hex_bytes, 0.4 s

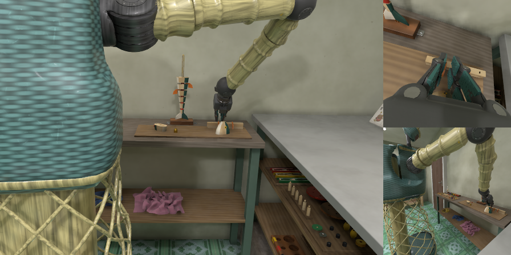R 149 384 1562, -3 72 69, 100 1 4, 14. Base. Camera 463, 1 28 96, 100 -3 0

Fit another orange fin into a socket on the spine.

7008029017EC800817DF2800800800
